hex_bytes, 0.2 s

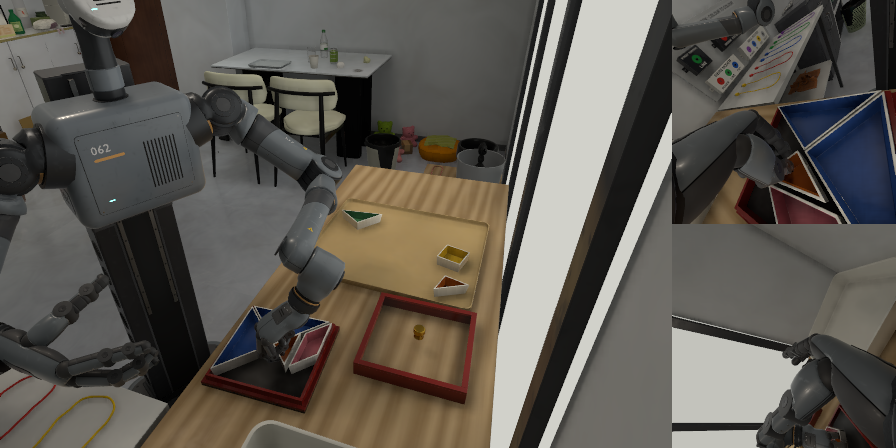R -284 394 407, 76 -17 62, 64 39 -67, 96, tips 17 -13 122, 29 106 123, 6 107 125, -18 107 121. L -140 722 637, -1 100 1, 91 0 42, 0, tips 17 -40 122, 24 -53 124, 6 -52 124, -14 -43 56. Base. Camera 766, -1 54 84, 100 2 0

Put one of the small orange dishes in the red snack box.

80080080080080080000080080080080080080080080080080080080080D82A840800800800FFF800800800800800800800800800800800800800800800
